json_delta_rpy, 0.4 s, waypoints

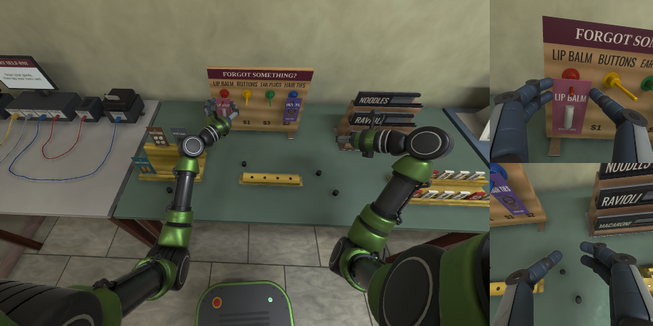R 551 -370 203, 70 -6 -71, -9 -100 0, 26, tips 0 -22 145, 12 21 146, -12 21 146. L 749 49 207, 99 -12 0, -12 -99 1, 53, tips 0 35 145, 12 -35 146, -12 -35 146. Base. Head -3 54. Camera 107 -5 703, 59 -3 -81, -5 -100 0

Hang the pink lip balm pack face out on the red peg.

{"right": {"position": {"x": 0.8, "y": -0.2, "z": 0.4}, "thumb": {"thumb_x": 0.0, "thumb_y": 0.5, "thumb_z": -0.2}, "index": {"index_x": 0.0, "index_y": -0.2, "index_z": -0.1}, "middle": {"middle_x": 0.0, "middle_y": -0.2, "middle_z": -0.1}}, "left": {"position": {"x": 15.8, "y": -2.0, "z": -0.3}, "rotation": {"roll": 0.0, "pitch": 0.1, "yaw": 0.0}, "grip": 0.31, "thumb": {"thumb_x": 0.0, "thumb_y": -4.1, "thumb_z": -0.4}, "index": {"index_x": 0.0, "index_y": 4.1, "index_z": -0.7}, "middle": {"middle_x": 0.0, "middle_y": 4.1, "middle_z": -0.7}}, "base": {"forward": -0.1, "left": 0.3, "turn_left": 0.0}}
